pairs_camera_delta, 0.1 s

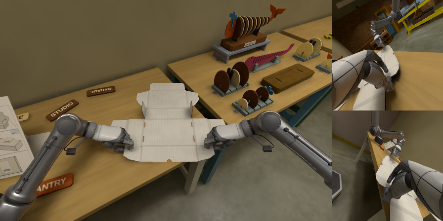R 189 157 682, -32 64 70, -95 -23 -22, 5, tips 17 37 122, 18 69 124, 7 47 81, -11 44 71. L -167 161 678, 32 63 70, -95 25 20, 4, tips 18 -38 122, 18 -70 124, 7 -47 80, -11 -44 71. Base. Head 0 47. Camera 635, 0 -68 -73

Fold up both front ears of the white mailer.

R: position x=+2 y=+0 z=+0 rotation rx=+0.0 ry=-0.2 rz=+0.2 grip=+1 thumb thumb_x=+0 thumb_y=-1 thumb_z=+0 index index_x=+0 index_y=+0 index_z=+0 middle middle_x=-1 middle_y=+0 middle_z=+0 ring ring_x=+0 ring_y=+0 ring_z=+0 | L: position x=-2 y=+1 z=+0 rotation rx=-0.1 ry=+0.4 rz=-0.3 grip=+1 thumb thumb_x=+0 thumb_y=+2 thumb_z=+1 index index_x=+0 index_y=+0 index_z=+0 middle middle_x=+0 middle_y=+0 middle_z=+0 ring ring_x=+0 ring_y=+0 ring_z=+0 | base forward=+0 left=+0 turn_left=+0.0 | head pan=+0.1 tilt=+0.0
